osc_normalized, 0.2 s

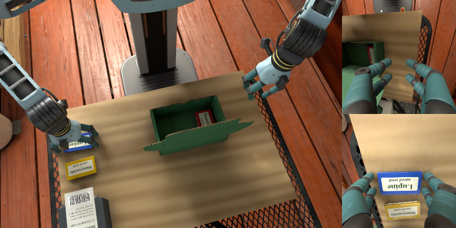R 460 -360 765, 0 0 -100, 8 100 0, 101, tips 19 -59 131, 19 59 131, -19 59 131, -19 -59 131. L 476 197 892, -1 -17 -98, 0 98 -17, 28, tips 18 22 131, 19 -23 131, -19 -23 131, -19 22 131. Base. Camera 773 -133 1560, -39 10 -92, 24 97 0

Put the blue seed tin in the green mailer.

[-0.001, -0.001, -0.004, 0.000, 0.000, 0.000, -0.82, 0.000, 0.000, 0.000, 0.000, 0.000, 0.000, 0.000, 0.000, 0.000, 0.000, 0.000, 0.000, 0.000, 0.000, 0.000, 0.000, 0.000, 0.000, 0.48, 0.000, 0.000, 0.000, 0.000, 0.000, 0.000, 0.000, 0.000, 0.000, 0.000, 0.000, 0.000, 0.000, 0.000, 0.000]
